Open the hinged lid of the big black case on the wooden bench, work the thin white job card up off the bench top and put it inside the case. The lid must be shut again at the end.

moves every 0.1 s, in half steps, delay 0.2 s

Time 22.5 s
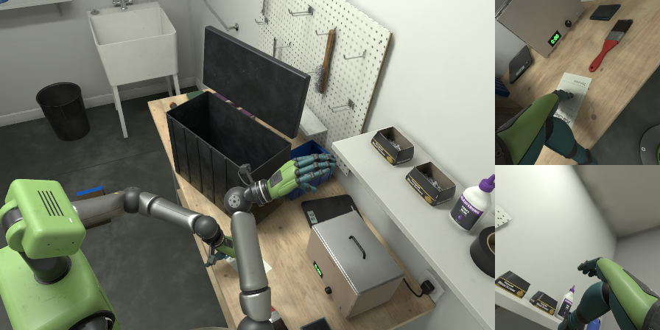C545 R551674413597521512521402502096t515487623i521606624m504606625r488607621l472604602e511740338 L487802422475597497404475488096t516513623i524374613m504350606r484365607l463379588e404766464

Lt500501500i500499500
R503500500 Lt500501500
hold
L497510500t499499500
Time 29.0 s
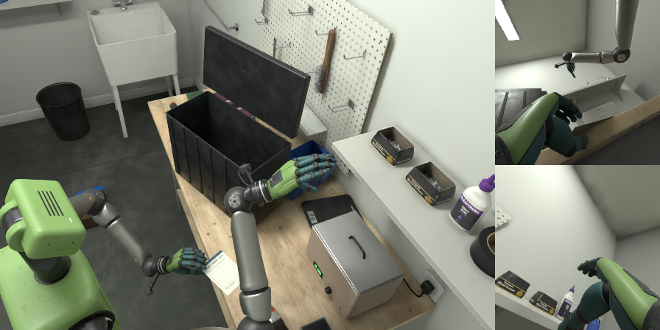C545 R551674413597521512521402502096t515487623i521606624m504606625r488607621l472604602e511740338 L468806420598514484487599503032t515477624i521430626m504430626r487429621l472427609e362778471

hold
L500500500
Lt500499501i500502500m500502500r500501500l500502500
Lt500496501i500506500m500505500r500505500l500505500
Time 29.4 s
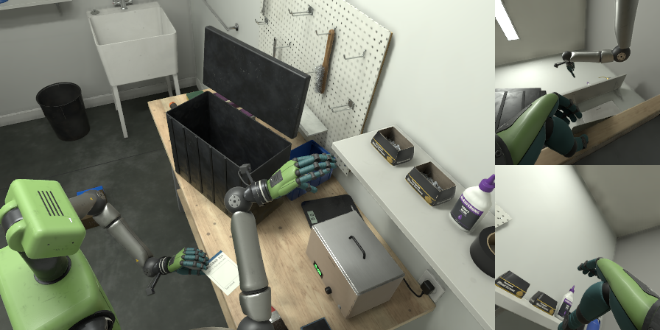C545 R551674413597521512521402502096t515487623i521606624m504606625r488607621l472604602e511740338 L469806420598514485486599502032t515477624i521430626m504430626r487429621l472427609e363778471

Lt500495500m500505500
Lt500494500i500506500m500505500r500505500l500505500
Lt500494500i500506500m500506500r500505500l500505500
Lt500495500i500506500m500505500r500505500l500505500
Lt500495500i500506500m500506500r500505500l500505500
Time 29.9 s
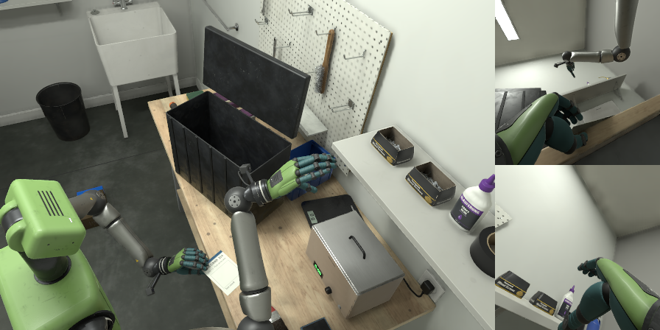C545 R551674413597521512521402502096t515487623i521606624m504606625r488607621l472604602e511740338 L468806420598514485486599502020t515472625i521437626m504436626r487434621l472432609e363778471

Lt500494500i500506500m500506500r500505500l500505500
Li500506500m500506500r500505500l500505500
Lt500494500i500507500m500506500r500505500l500506500
Lt500494499m500506499r500505500l501506500
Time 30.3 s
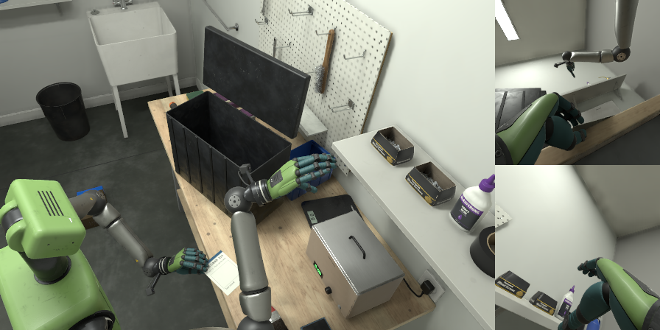C545 R551674413597521512521402502096t515487623i521606624m504606625r488607621l472604602e511740338 L468806420598514485486599502008t515466625i521443626m504442626r487440622l472438609e363778471

Lt500494499r500505500l501506500
Lt500495498i499504498m500501499r500508500l501507500
Lt502480492i499512495m500504497r500507500l500506500
Lt504468483i498519491m500508495
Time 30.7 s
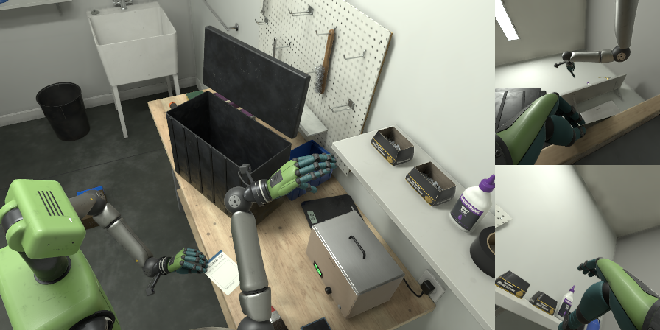C545 R551674413597521512521402502096t515487623i521606624m504606625r488607621l472604602e511740338 L468806420598514485486599502000t515462625i521448626m504448626r487446622l472445609e363778471

L500500500t505463479i498521489m501510494r502507497
L500494500m501510495r502508496
L500484500t505465480i498522489
L500470500
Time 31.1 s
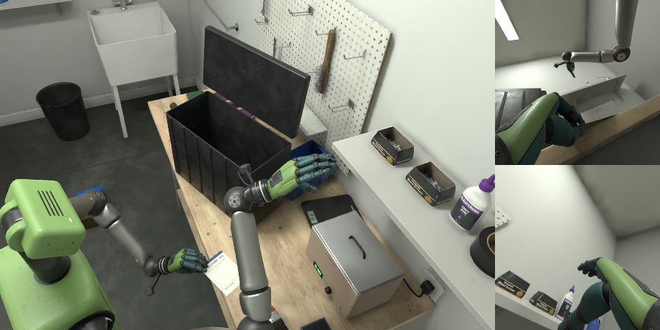C545 R551674413597521512521402502096t515487623i521606624m504606625r488607621l472604602e511740338 L468806420598514485487599503000t515459624i521449625m505449624r487449623l472451609e363778471

L500454500m500508496r501506497
L502440504499498502500
L502432507498496503500t504466481i498525487r501503499
L503422515497494508500e479462527
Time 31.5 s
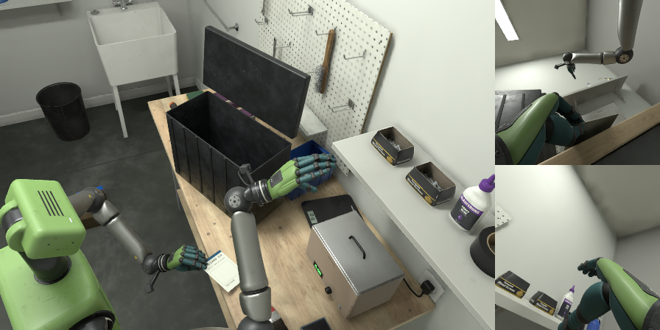C545 R551674413597521512521402502096t515487623i521606624m504606625r488607621l472604602e511740338 L468800420598514485487599503000t516458623i521448626m505450624r488453621l472451609e361775473

L506412525496492512500
L510406530496490515500
L510402533495488516500
L510398536494488518500e480448525
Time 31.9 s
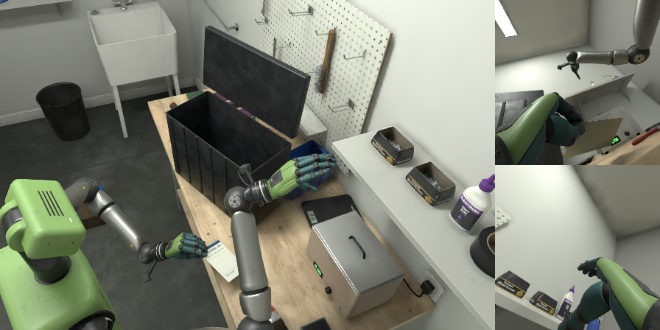C545 R551674413597521512521402502096t515487623i521606624m504606625r488607621l472604602e511740338 L469783424597519489480598500000t516458623i521448626m505450624r488453622l472451609e356768478

L510400536494488518500e492442527
L510402536494486518500e499440524
L510400536492486517500t503467482r500504497e505434524
L510402536494488518500e509426525
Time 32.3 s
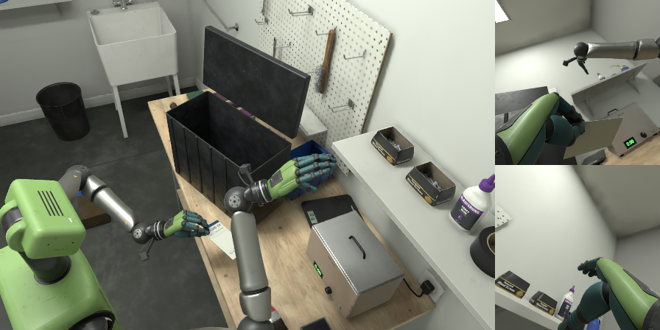C545 R551674413597521512521402502096t515487623i521606624m504606625r488607621l472604602e511740338 L472761432595532496468594493000t516458623i521448626m505450624r488453622l472451609e352756484

L510402536494488518500e511418521
L505402536494486518500e509414517
L502402537493486520500e506412512
L496402535493486520500e500410507
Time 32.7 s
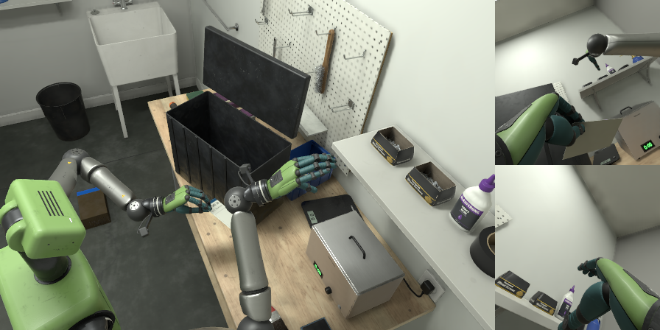C545 R551674413597521512521402502096t515487623i521606624m504606625r488607621l472604602e511740338 L473740439590544503456589486000t516458623i521448626m505450624r487453621l472451609e353740489

L490402535493486520500e492410501
L488402536494486518500e487416497
L486404535494488518500e488422493
L486402535493488520500e490426490
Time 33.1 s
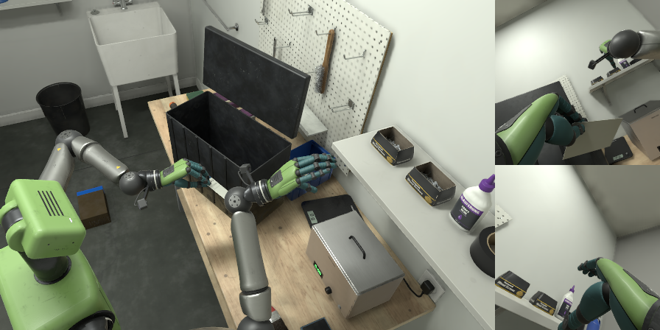C545 R551674413597521512521402502096t515487623i521606624m504606625r488607621l472604602e511740338 L472718448582557510446581476000t516458623i521448626m505450624r487453621l472451609e353720491

L486402535493486520500e497430488
L487402533493486520500e504434485
L487402533494488518500e508438483
L486410537495488519500
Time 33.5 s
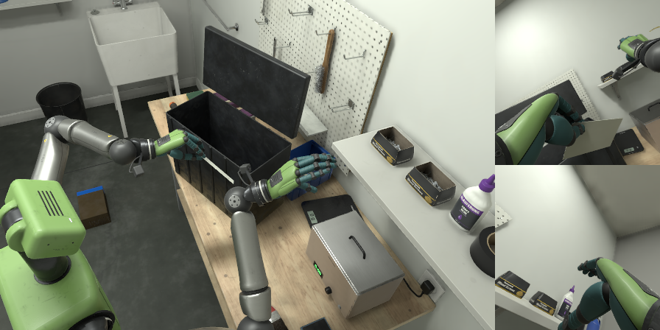C545 R551674413597521512521402502096t515487623i521606624m504606625r488607621l472604602e511740338 L469697456571568514438571467000t516458623i521448626m505450624r487453621l472451609e351704489

L490422543494486521500t502468482
L500444556491484521500
L511470571493484522500
L520496586493482525500
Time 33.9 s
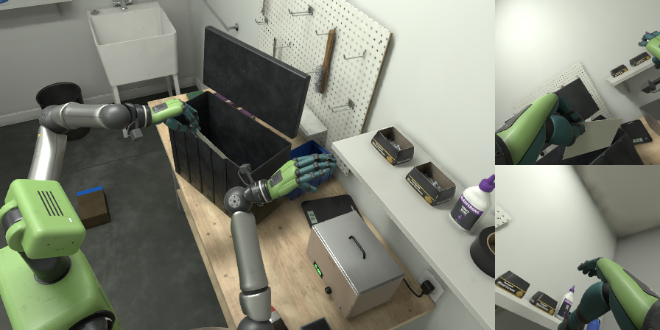C545 R551674413597521512521402502096t515487623i521606624m504606625r488607621l472604602e511740338 L466677464559579517432560458000t516458623i521448626m505450624r487453621l472451609e354691485

L525512595493482525500
L527520599492482524500e539486492
L526522598492482524500e544484489
L525520592495482524500e550486488
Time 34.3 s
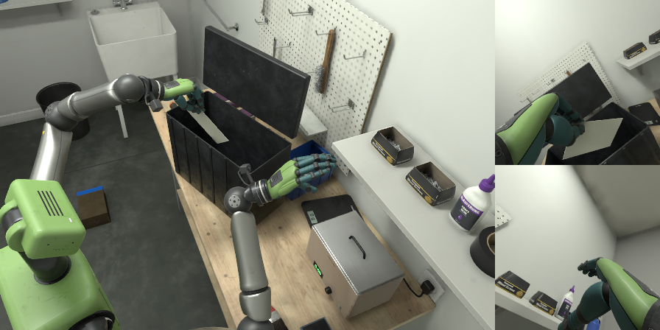C545 R551674413597521512521402502096t515487623i521606624m504606625r488607621l472604602e511740338 L469675482541589518428544446000t516458623i521448626m505450624r487453621l472451609e361687484

L524520584494484521500
L518514565495488516500i497526486m499507496
L511510544499492512500
L506504522501494506500
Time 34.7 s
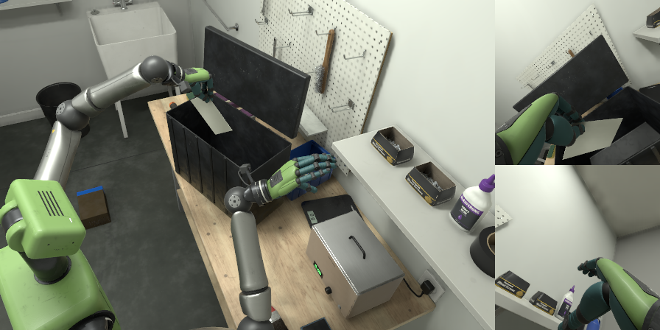C545 R551674413597521512521402502096t515487623i521606624m504606625r488607621l472604602e511740338 L473680502522596516429527435000t516458623i521448626m505450624r487453621l472451609e372684481

Lt501468482m501506497
hold
hold
L503514502499500502500
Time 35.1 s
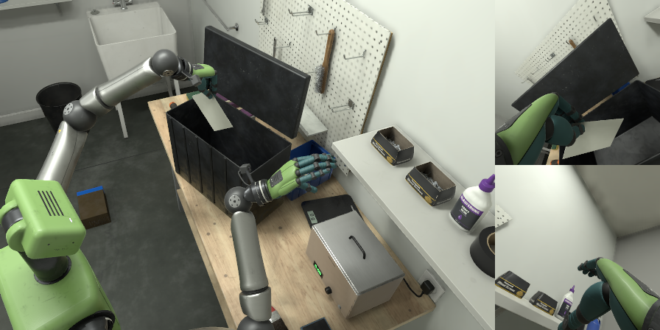C545 R551674413597521512521402502096t515487623i521606624m504606625r488607621l472604602e511740338 L475681508516598515431522431000t516458623i522448626m503450624r487453621l472451609e377683479

L508532506494500505500
L513556513489500511500
L516576515485500516500
L519588517482500517500e529524502
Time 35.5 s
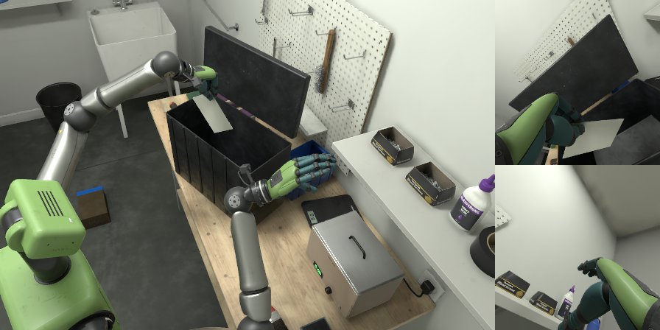C545 R551674413597521512521402502096t515487623i521606624m504606625r488607621l472604602e511740338 L475684509514598514431520431000t516458623i522448626m504450624r487452621l472451609e377684480

L518592519481500518500e533524500
L517592518484500518500e534530501
L518592516486500515500e532534502
L517590518487500513500e533534500
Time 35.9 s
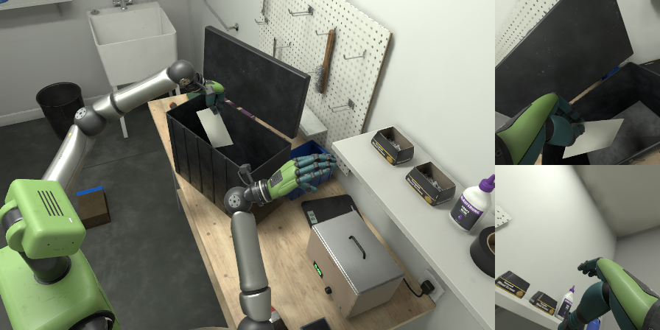C545 R551674413597521512521402502096t515487623i521606624m504606625r488607621l472604602e511740338 L479705512499600499429499429000t516458623i522448626m504450624r487452621l472451609e386692480

L517590518487500513500e533536500
L518590516489500511500e535536497
L516590515490500510500t500469483i497527486e535538494
L513584513490500510500e531536496
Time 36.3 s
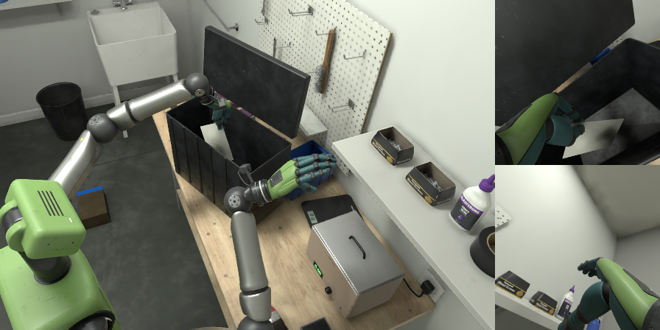C545 R551674413597521512521402502096t515487623i521606624m504606625r488607621l472604602e511740338 L482723515490599490430486430000t516458623i522448626m504450624r487452621l472451609e392697480

L510582510491500508500
L508578509495500506500
L505572506498500503500
L503568502498500503500
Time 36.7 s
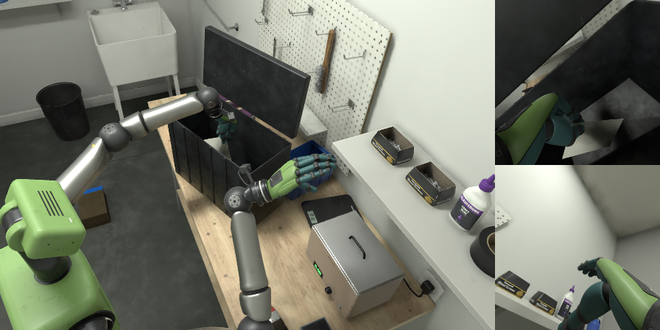C545 R551674413597521512521402502096t515487623i521606624m504606625r488607621l472604602e511740338 L485742518482597482431475432000t516458623i521448626m504450624r487452621l472451609e399706479

L503566502498500503500
L503558502
L500548503499500502500
L500538503
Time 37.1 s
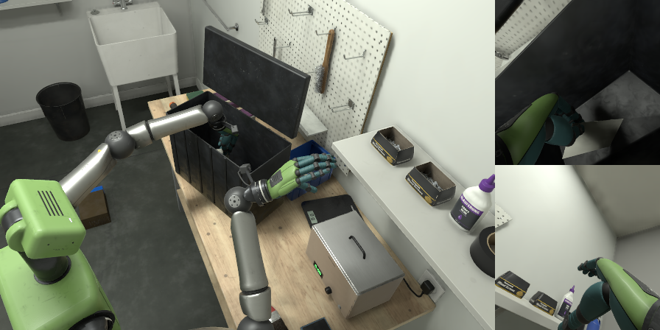C545 R551674413597521512521402502096t515487623i521606624m504606625r488607621l472604602e511740338 L486758519480596480432472432000t516458623i521448626m504450624r487452621l472451609e401714479

L500530500e499508502
L500520500
L500510500
Li497528485
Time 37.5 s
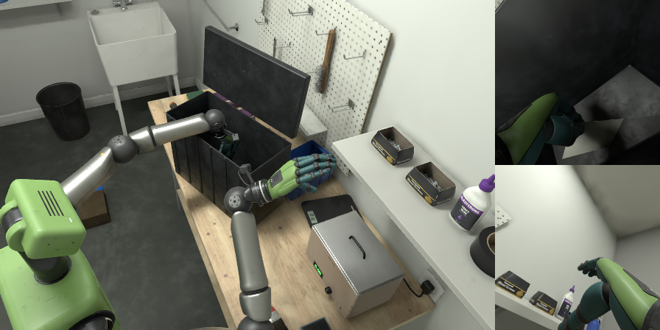C545 R551674413597521512521402502096t515487623i521606624m504606625r488607621l472604602e511740338 L486767519479596479432470433000t516458623i521448626m504450624r487452621l472451609e401718479

hold
hold
L500500500t499483493i498515494m500503499r501502499
Lt500499500i499500500m500501500r500501500
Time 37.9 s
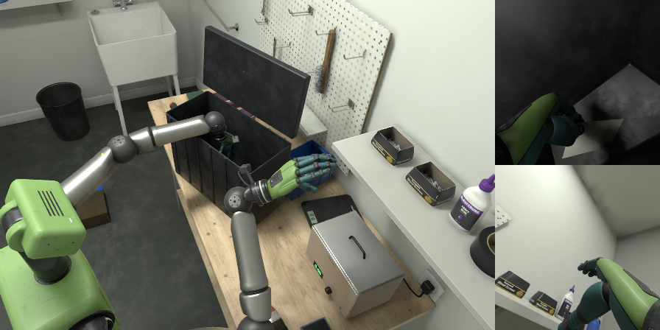C545 R551674413597521512521402502096t515487623i521606624m504606625r488607621l472604602e511740338 L486768519479596480432471433000t516458623i521448626m504450624r487452621l472451609e401718480

Lt500501500i500499500m500499500r500499500l500499500
Lt501501500i502498500m500498500r500498500l500498500
Lt500501499i501497500m500497499r500497500l500497500
Lt500502500m500497500r500497500l500496500
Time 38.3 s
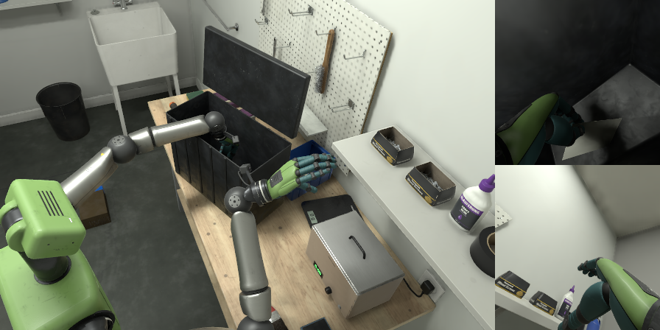C545 R551674413597521512521402502096t515487623i521606624m504606625r488607621l472604602e511740338 L486768519479596480432471433000t515460624i520446627m503449625r487452621l472451609e401718480

Lt499510500i500490499m500491500r500489500l500490500
Lm500490501l500487500
Lt500506500i500494499r500491500l500490500
Lr500494501l500493500
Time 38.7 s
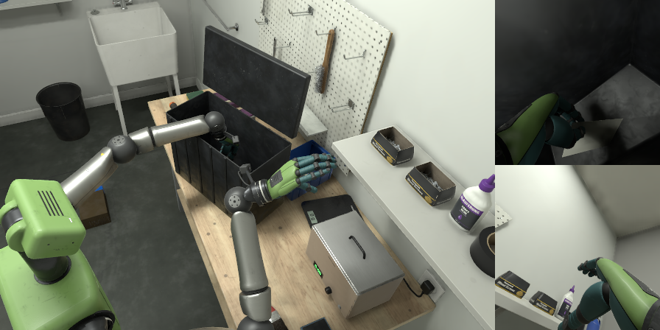C545 R551674413597521512521402502096t515487623i521606624m504606625r488607621l472604602e511740338 L486768519479596480432471433009t515465624i521440626m503443625r487445621l472444609e401718480

hold
hold
hold
hold
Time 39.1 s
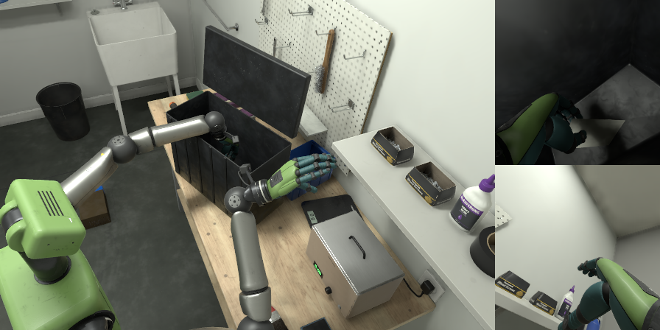C545 R551674413597521512521402502096t515487623i521606624m504606625r488607621l472604602e511740338 L486768519479596480432471433017t515469624i521436625m503437625r487437622l472435609e401718480

L500488500t500507501i500494500m501494500r500493500l500494500
L500474500t500512501i500489500m501488500r500490500l500489500
L500452500501500498500t500517500i500484500m500485500r500485500l500485500
L498432499t500518500i500483500m500483500r501487500l500482500
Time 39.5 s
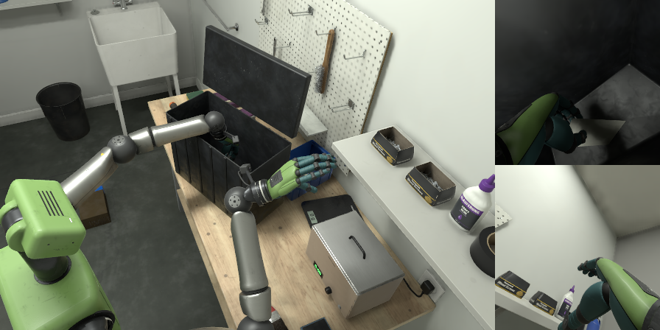C545 R551674413597521512521402502096t515487623i521606624m504606625r488607621l472604602e511740338 L486767519479596480432471433019t515470624i521435625m504436625r487435622l472433609e401718480

L495412496502500497500t500519500i500482500m500482500r500482500l501486499
L495400494504500495500t500519500i500482500m500481500r500482500l501488497
L490394493508500493500t500517500i500485501m500481500r500479499l501489496e479446501
L487394487509500492500t500515498i500485498m500484499r500482499l499484493e469446504
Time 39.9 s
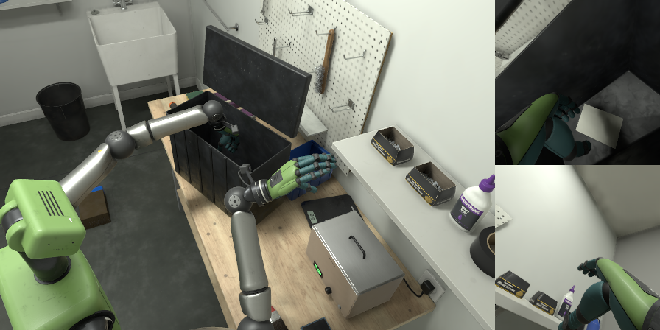C545 R551674413597521512521402502096t515487623i521606624m504606625r488607621l472604602e511740338 L485750518481596481432473432066t515494625i521412626m504412626r488414622l472411609e400709479

L484394485511500489500e462450506
L483396482513500487500m500496500r500495500l499493496e460456507
L482396481514500485500l499497498e460458502
L483396482514500485500e464460500
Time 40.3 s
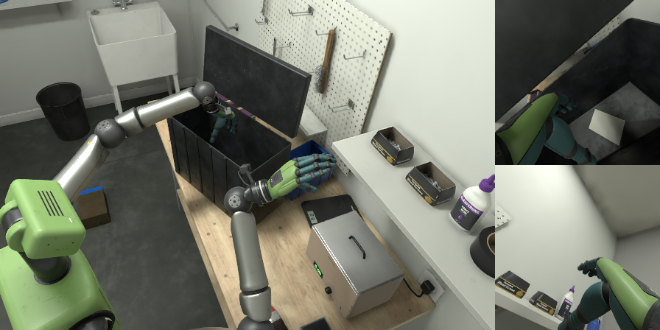C545 R551674413597521512521402502096t515487623i521606624m504606625r488607621l472604602e511740338 L483727516489599489430484430096t515511623i521395624m504394625r487393621l472397603e392698480

L487404487516500482500e467464500
L492410494520500480500
L494416498523500477500
L498420499524502475500
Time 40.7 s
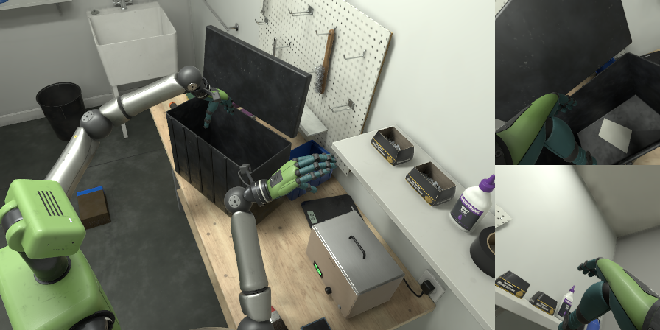C545 R551674413597521512521402502096t515487623i521606624m504606625r488607621l472604602e511740338 L480707513499600499429499429096t515512623i521394624m504394626r487393622l472399604e386691481

L502422501524502475500
L502422501524500475500
L503424502524500475500e476482499
L506426505525502474500e480484497
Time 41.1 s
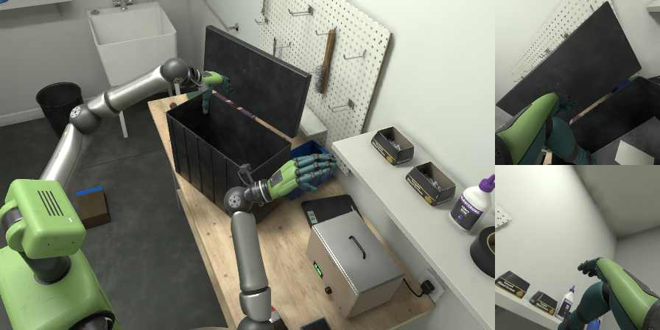C545 R551674413597521512521402502096t515487623i521606624m504606625r488607621l472604602e511740338 L480687514520596519432528433096t515512623i521394624m504394626r487393622l472399604e378687481

L521436521524502475500
L538450539524500475500
L556462555524500475500
L564468564523502477500
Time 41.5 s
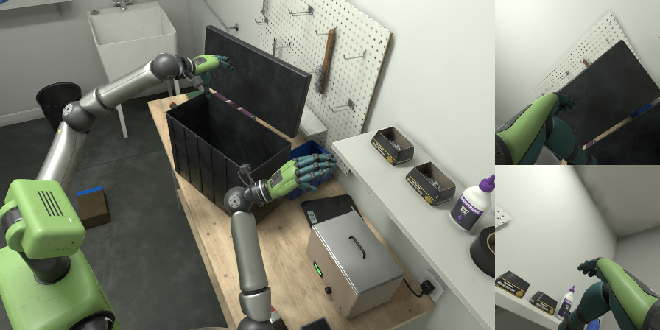C545 R551674413597521512521402502096t515487623i521606624m504606625r488607621l472604602e511740338 L483672516535587534438549439096t515512623i521394624m504394626r487393622l472399604e376684480

L566478566518502483500
L564490564513500487500e572504472
L562504560e581502464
L554514554
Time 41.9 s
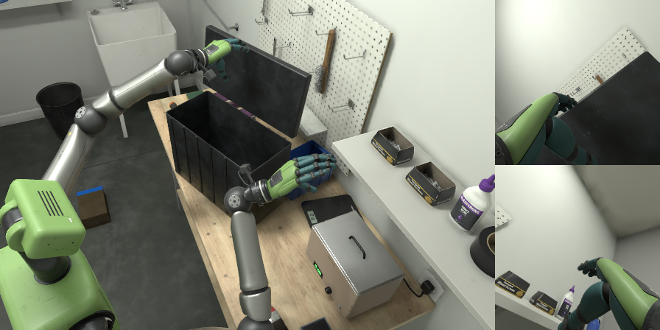C545 R551674413597521512521402502096t515487623i521606624m504606625r488607621l472604602e511740338 L496664530549574546446567449096t515512623i521394624m504394626r487393622l472399604e387686478

L534528534
L516538515
L502532507499498502500
L500524503
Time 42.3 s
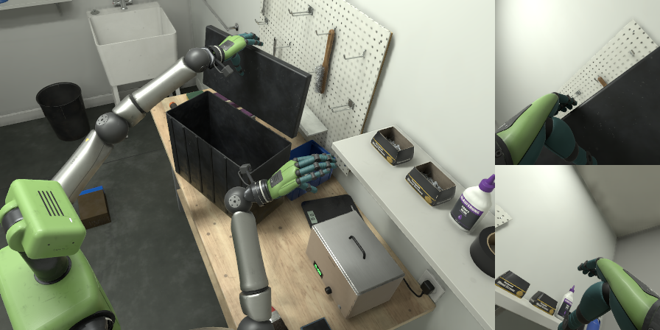C545 R551674413597521512521402502096t515487623i521606624m504606625r488607621l472604602e511740338 L508667540551571548448570451096t515512623i521394624m504394626r487393622l472398604e403688470

L500518500499500502500i500504502l500498499
Li500506503l500498499
Li500509504
Li500512505
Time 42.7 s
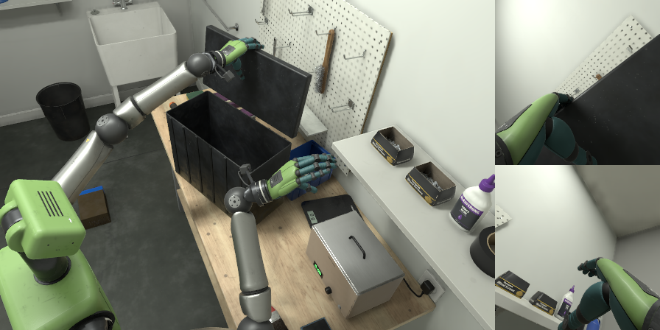C545 R551674413597521512521402502096t515487623i521606624m504606625r488607621l472604602e511740338 L508670541551571549449570451096t515512623i521387621m504394626r487393622l472396603e401690472

Li500514505
Li500515506
Li499516506
Li499516505
Li499518506
Li500518506
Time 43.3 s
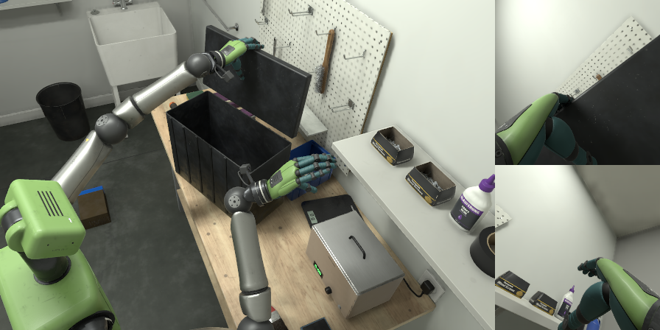C545 R551674413597521512521402502096t515487623i521606624m504606625r488607621l472604602e511740338 L508670541551571549449571451096t515512623i521388622m504394626r487393622l472395602e401690472

L504522505i500518505
hold
Li500517505
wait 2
Li500519505
hold
Li500519505
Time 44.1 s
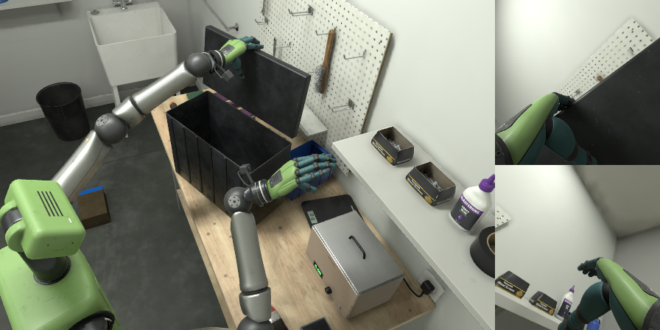C545 R551674413597521512521402502096t515487623i521606624m504606625r488607621l472604602e511740338 L508669541552570549450571451096t515512623i521394624m504394626r487393622l472395602e401689472

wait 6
Li500518504
hold
Li500517504
Li500515504
Li500514503
Lt500498501i500515504r500501500l500501500
L500520500t500489502i500509503m500506500r500506500l500505503
L494516495495500506500t500484501i500506502m500511500r500512500l500508504
L485512486i500507503m500511500r500512500l500507504
L475508476494500508500t500497500m500511500r500498500l500497498
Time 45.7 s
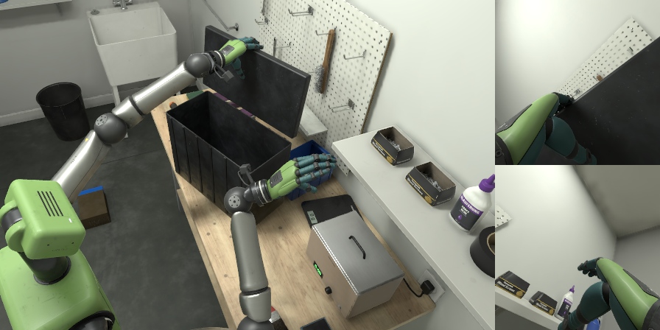C545 R551674413597521512521402502096t515487623i521606624m504606625r488607621l472604602e511740338 L507670540551571549449571451096t515506625i521390623m504397626r488397622l472398603e400690473

L471504472t500498500m500505500
L470498470t500497500m500499500r500499500l500499499e458488515
L467496464500498500500t500485500i500511504m500501500r500501500l500502501
L455496453506500492500t501474498i499515504m500504500r500503501l499503501
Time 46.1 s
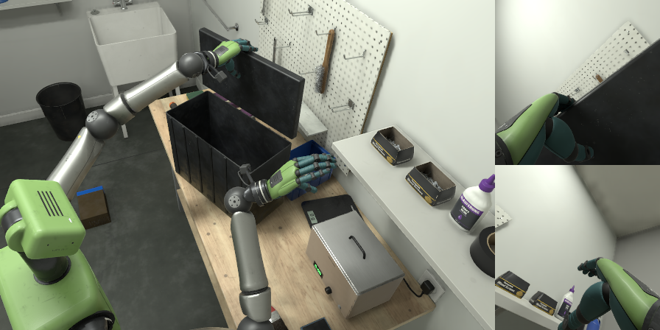C545 R551674413597521512521402502096t515487623i521606624m504606625r488607621l472604602e511740338 L501669535549573547447568450081t515497625i521394624m504408626r487397622l473399604e393689476

L447506447513500487500t502467496i499516503m500508500r500504501l499503501
L446518449516500482500t501480497i500509501m500504500r500503500l499502501
L447530447520500480500t499523500i501498497m500500499r500508500l500504502
L449536448524500475500t498529500i501497496m500498500r500508499l500502501e426548527
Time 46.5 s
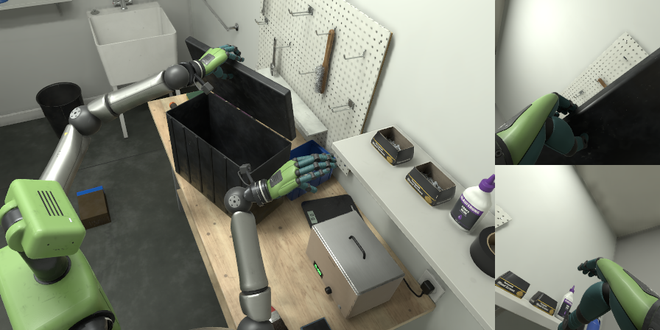C545 R551674413597521512521402502096t515487623i521606624m504606625r488607621l472604602e511740338 L492669525554566553453575454046t516474623i520413629m504412626r488402622l473406607e378690482

L451542452525500474500t499531499i501493495m500498500
L456550456524500475500t499518498i500498498
L458554460524500475500
L462556461525500474500t499500500
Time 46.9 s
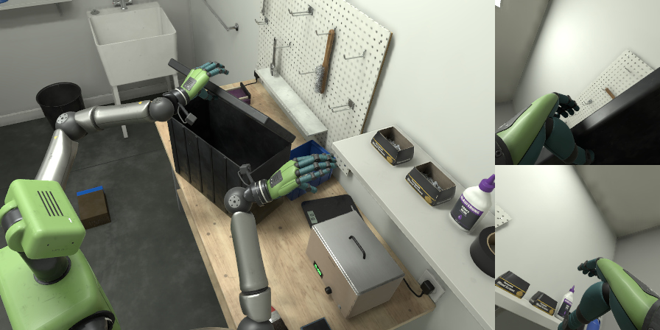C545 R551674413597521512521402502096t515487623i521606624m504606625r488607621l472604602e511740338 L481677514564544563468590469080t515505623i521409625m504411625r488410621l473408608e362701488

L462560464526500472500t499495501e468558506
L466566466525500474500t500491501
L469570468525500474500t500489501
L474572472525500474500t500489501
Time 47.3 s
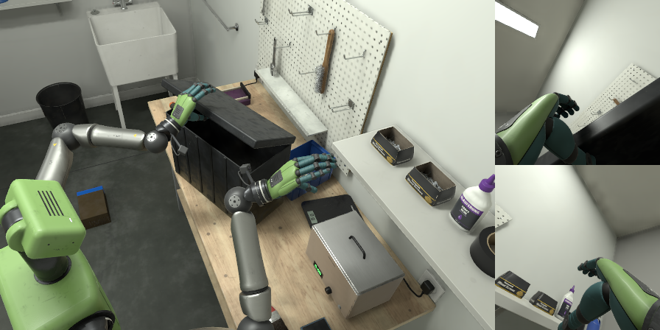C545 R551674413597521512521402502096t515487623i521606624m504606625r488607621l472604602e511740338 L472689506570518569487598487083t515508623i521410625m504411625r488410621l473408608e354715491

L475572476524500475500t500490501e498548499
L479568479521500479500t500491500e504538498
L482554481518500483500t500492500
L483544482510498490500t500492500
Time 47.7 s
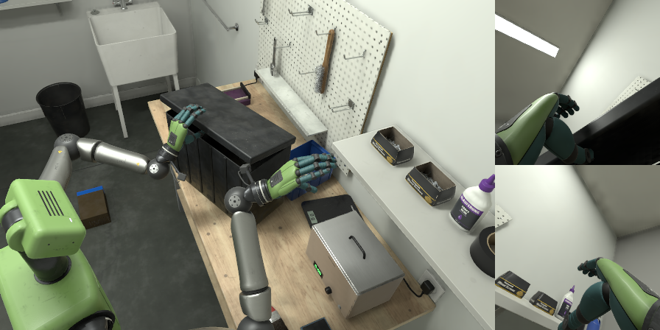C545 R551674413597521512521402502096t515487623i521606624m504606625r488607621l472604602e511740338 L467704500571493570505600505074t515500624i521410625m504411625r488410621l473408608e351727491

L485532486504498495500
L487526487
L487522487498500503500
L489520489493500510500t500497501
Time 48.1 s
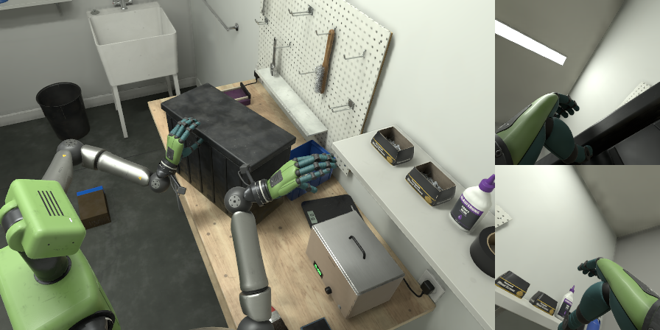C545 R551674413597521512521402502096t515487623i521606624m504606625r488607621l472604602e511740338 L463712496570483570512599511069t515495624i521410625m504411625r488410621l473408608e351733490

L492516494486500515500t500502501
L500508500480500520500t500504501
L506504505476500525500t500504500e486478502
L508502509475500526500e489474501
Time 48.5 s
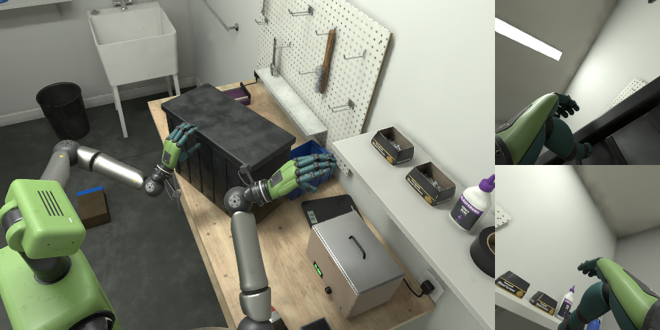C545 R551674413597521512521402502096t515487623i521606624m504606625r488607621l472604602e511740338 L461717494571495570504600504067t515493625i521410625m504411625r488410621l473408608e348733490

L510502510475500526500e492476501
L510504510476500525500e494478501
L508508509479500521500e497482500
L508516509481500518500e500488500
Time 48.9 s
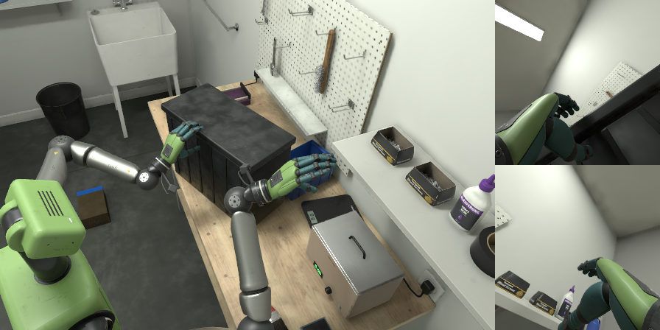C545 R551674413597521512521402502096t515487623i521606624m504606625r488607621l472604602e511740338 L463719497569524568482597483070t515496624i521410625m504411625r488410621l473408608e345727490

L505522506487500513500e502494501
L503524502492500507500
L502524501
L502528501i500502501
